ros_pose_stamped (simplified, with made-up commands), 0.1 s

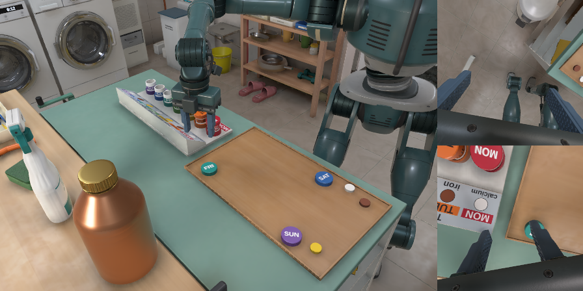R 451 -417 96, 0 -1 -100, -9 100 -1, 57. L 446 242 235, 0 0 -100, 0 -100 0, 110. Base. Camera 1046 -31 596, -69 -38 -62, -45 89 -5
right_pose: {position: {x: 0.4507, y: -0.4169, z: 0.0955}, orientation: {x: 0.047, y: -0.999, z: 0.005, w: 0.001}}
right_gripper: {position: 0.0566}
left_pose: {position: {x: 0.4459, y: 0.2425, z: 0.2347}, orientation: {x: -1.000, y: -0.001, z: 0.000, w: 0.000}}
left_gripper: {position: 0.1100}
base: {forward: 0.0000, left: 0.0000, turn_left: 0.000}

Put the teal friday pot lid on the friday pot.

right_pose: {position: {x: 0.4836, y: -0.3816, z: 0.0815}, orientation: {x: -0.046, y: -0.999, z: 0.004, w: -0.002}}
left_pose: {position: {x: 0.4459, y: 0.2424, z: 0.2347}, orientation: {x: -1.000, y: -0.001, z: 0.000, w: 0.000}}
base: {forward: -0.0002, left: 0.0000, turn_left: 0.000}
